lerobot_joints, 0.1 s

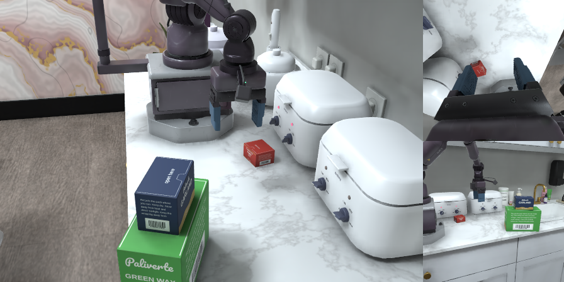R joints 48 49 71 123 120 -56 -123, 330 50 164, 0 0 -100, 3 -100 0, 72. Camera 1072 -139 535, -86 16 -48, 18 98 0
{"j1.pos": 47.8, "j2.pos": 49.2, "j3.pos": 70.8, "j4.pos": 123.0, "j5.pos": 119.6, "j6.pos": -55.7, "j7.pos": -123.0, "grip.pos": 77}

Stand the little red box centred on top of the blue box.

{"j1.pos": 42.8, "j2.pos": 48.8, "j3.pos": 68.7, "j4.pos": 130.3, "j5.pos": 114.5, "j6.pos": -50.6, "j7.pos": -115.7, "grip.pos": 77}
